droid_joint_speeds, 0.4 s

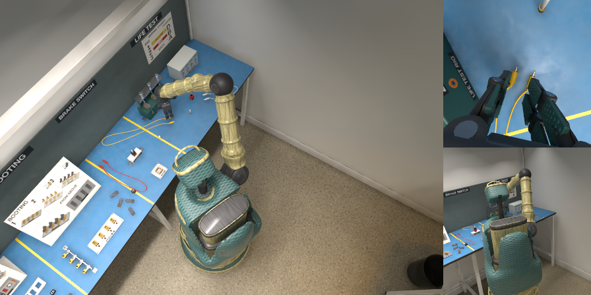R joints 151 14 21 110 -29 -51 137, 680 -148 74, -1 0 -100, -97 25 1, 32. Torso joints 463. Base. Camera -419 204 1847, 35 -25 -90, -59 -80 -1

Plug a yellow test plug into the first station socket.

[-0.14, -0.06, 0.01, -0.02, -0.04, 0.13, 0.06, 0.77, 0.000, 0.000, 0.000, 0.000]
